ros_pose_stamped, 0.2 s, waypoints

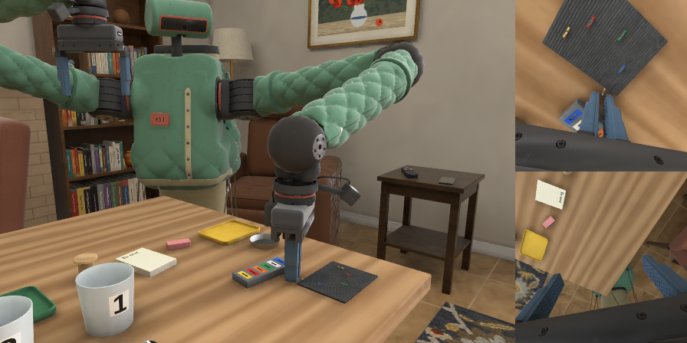R 640 -36 304, 0 0 -100, 0 -100 0, 110. L 848 351 12, -1 -1 -100, 96 -28 0, 8. Camera 1423 307 297, -98 -2 -20, -2 100 0
right_pose: {position: {x: 0.6404, y: -0.0363, z: 0.3042}, orientation: {x: 1.000, y: 0.000, z: -0.001, w: 0.001}}
right_gripper: {position: 0.1100}
left_pose: {position: {x: 0.8477, y: 0.3507, z: 0.0122}, orientation: {x: 0.799, y: 0.601, z: -0.006, w: 0.003}}
left_gripper: {position: 0.0078}

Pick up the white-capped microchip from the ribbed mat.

right_pose: {position: {x: 0.6405, y: -0.0363, z: 0.3042}, orientation: {x: 1.000, y: 0.000, z: -0.001, w: 0.001}}
left_pose: {position: {x: 0.8478, y: 0.3515, z: 0.0112}, orientation: {x: 0.825, y: 0.566, z: -0.007, w: 0.003}}
left_gripper: {position: 0.0088}
